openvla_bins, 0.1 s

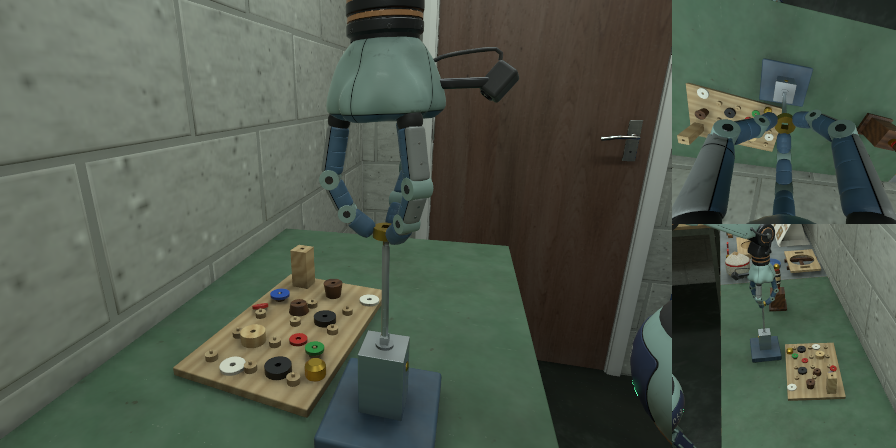R 44 -2 360, 4 95 31, -61 27 -75, 20, tips 0 -17 147, 17 10 146, -14 8 146. Base. Camera 1190, -2 -95 -30

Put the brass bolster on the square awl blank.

128 135 130 128 128 128 9 128 128 128 128 128 128 128 128 128 128 128 128
